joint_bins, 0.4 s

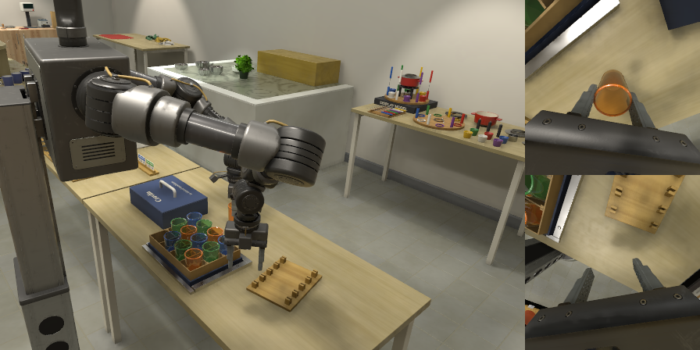R joints 81 48 -120 123 -61 -24 -75, 360 -313 965, 0 0 -100, 82 -58 0, 70. L joints 73 3 -121 56 -55 2 -67, 561 110 874, 0 0 -100, 58 82 0, 55. Torso joints 934. Base. Camera -117 -1110 1654, 50 76 -41, 85 -53 4

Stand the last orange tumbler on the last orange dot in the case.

128 128 128 128 128 128 128 162 148 151 145 206 106 101 169 103 128 128 128 128
